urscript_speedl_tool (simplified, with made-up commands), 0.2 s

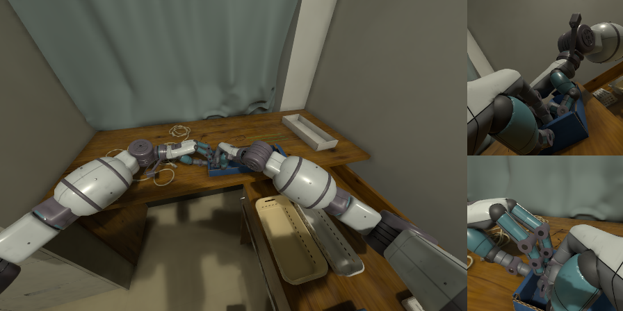R -90 491 521, -58 82 4, -25 -22 94, 0, tips 30 55 99, 26 60 154, 8 55 93. L -121 465 519, 64 74 21, -71 67 -22, 8, tips 22 -47 152, 30 -74 155, 6 -77 154. Base. Head -9 40. Camera 612, 0 64 77, 100 0 0

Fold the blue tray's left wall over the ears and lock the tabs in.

right: speedl(in_tool([-0.003, -0.001, -0.006, 0.00, 0.00, 0.00]), a=5)
right: rq_move(255)
right: set_thumb([-0.001, -0.005, 0.005])
right: set_index([0.001, 0.005, 0.004])
right: set_middle([0.000, 0.000, 0.000])
left: speedl(in_tool([0.003, -0.015, -0.028, 0.00, 0.00, 0.00]), a=5)
left: rq_move(255)
left: set_thumb([0.000, 0.000, 0.000])
left: set_index([0.000, 0.000, 0.000])
left: set_middle([0.000, 0.000, 0.000])
set_base([0.000, 0.000, 0.00])
set_head([0.00, 0.00])
